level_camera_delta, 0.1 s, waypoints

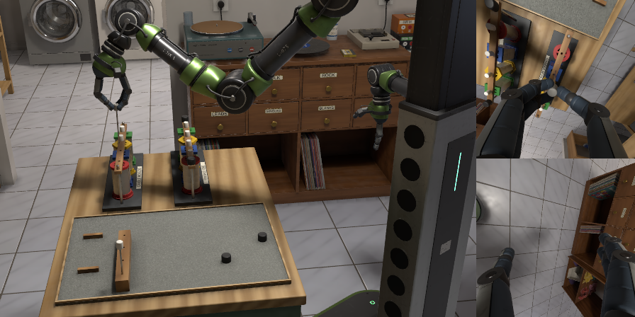R 463 897 2071, -20 86 47, -34 -51 79, 126, tips 0 -75 146, 12 74 147, -12 74 147. L -356 616 1621, 2 100 0, -93 2 -37, 3, tips 0 9 144, 12 -11 146, -12 -11 146. Base. Camera 1717, -1 44 90, 100 1 0

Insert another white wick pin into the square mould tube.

R501500500500500500500i500500500m500500500 L496524524500500500497t500490495i500510496m500507497 B500500500
